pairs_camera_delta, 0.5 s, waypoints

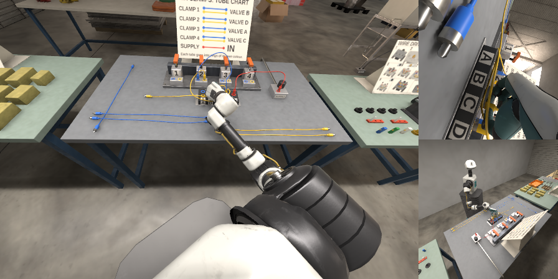R 50 -246 735, 40 -40 83, -88 -44 21, 1, tips 15 35 106, 19 56 109, 6 45 63, -11 43 55, -23 42 51. Base. Camera 503, 6 -58 -82

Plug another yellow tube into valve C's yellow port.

position x=+0 y=+0 z=-1 grip=-1 thumb thumb_x=+3 thumb_y=+11 thumb_z=-5 index index_x=+2 index_y=-11 index_z=-6 middle middle_x=+0 middle_y=+0 middle_z=-1 ring ring_x=+1 ring_y=+0 ring_z=+0 little little_x=+0 little_y=+0 little_z=-1
